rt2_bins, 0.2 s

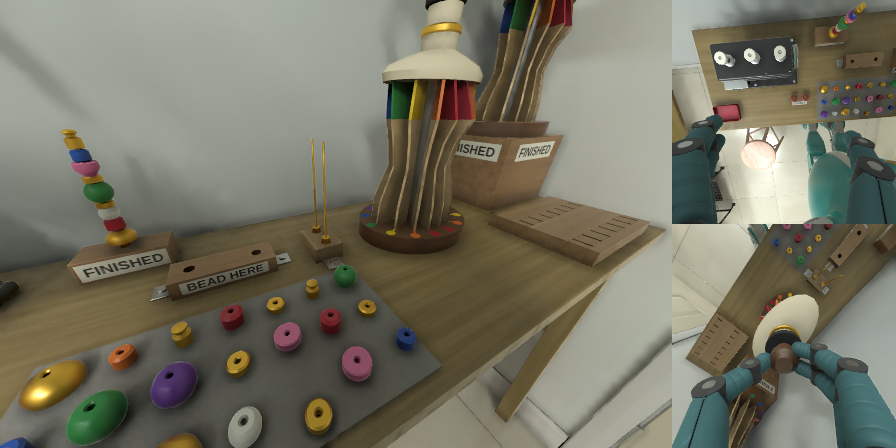R 511 -294 1134, -1 1 -100, 63 78 0, 21, tips 0 -21 145, 12 16 146, -12 18 146. L 339 321 1127, 1 0 -100, 0 -100 0, 126, tips 0 75 145, 12 -74 147, -12 -74 147. Base. Head -19 27. Camera 186 -30 971, 84 -29 -45, -32 -95 0

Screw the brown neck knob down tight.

0 128 128 128 128 128 141 240 128 108 138 128 143 135 128 145 136 128 128 128 128 128 128 0 128 128 128 128 128 128 128 128 128 128 128 128 128 128
